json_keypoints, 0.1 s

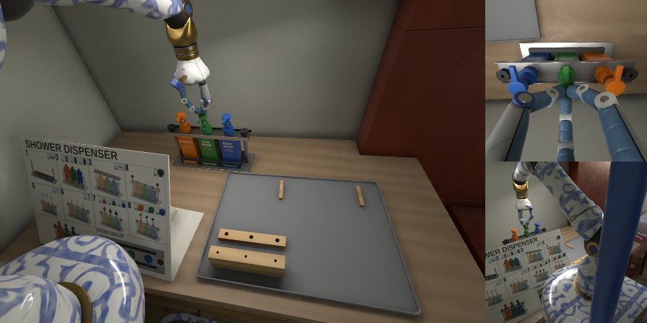R 634 -53 216, 0 -1 -100, 54 84 -1, 4, tips 0 -10 146, 9 4 147, -9 5 147. Base. Camera 77 -324 538, 71 21 -68, 20 -98 -9
{"arm": {"points": [634.3, -52.3, 335.7, 628.0, -63.4, 215.8, 641.0, -43.0, 215.6], "thumb": [0.0, -10.2, 146.5], "index": [8.8, 4.4, 146.7], "middle": [-9.2, 4.5, 146.6]}, "base": [0.0, 0.0, 0.000]}

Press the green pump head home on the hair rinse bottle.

{"arm": {"points": [634.4, -52.3, 330.5, 627.8, -63.6, 210.6, 641.2, -42.7, 210.5], "thumb": [0.0, -10.3, 146.8], "index": [9.2, 4.5, 146.9], "middle": [-9.9, 4.7, 146.9]}, "base": [-0.1, 0.1, 0.000]}
